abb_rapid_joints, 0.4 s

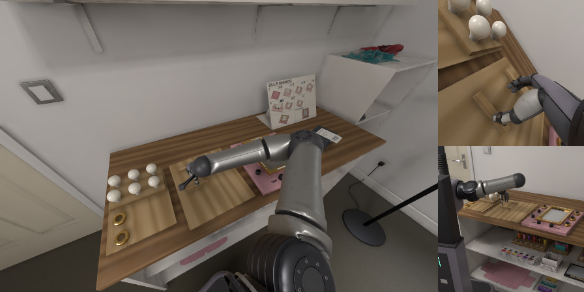R joints 117 68 48 125 -132 -58 79, 474 -212 57, 1 -1 -100, 99 -13 1, 58, tips 13 4 105, 20 75 106, 5 75 106, -8 33 55. Torso joints 702. Base. Head -40 43. Camera 114 -56 600, 56 -47 -68, -64 -76 0
MoveAbsJ [116.6,68.5,47.6,125.0,-131.6,-57.6,78.7], vmax, fine, tool0;
g_MoveTo 57.9;
Set_thumb [12.7,4.2,104.8];
Set_index [20.3,74.5,105.6];
Set_middle [5.3,74.9,105.7];
Set_ring [-8.1,33.5,55.1];
Set_torso [701.7];
Set_base [0.0,0.0,0.0];
Set_head [-40.1,42.9];

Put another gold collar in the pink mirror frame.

MoveAbsJ [110.7,46.4,54.4,126.2,-131.5,-64.7,97.6], vmax, fine, tool0;
g_MoveTo 58.3;
Set_thumb [12.7,3.9,104.8];
Set_index [20.2,74.7,105.6];
Set_middle [5.3,75.0,105.7];
Set_ring [-8.1,33.5,55.2];
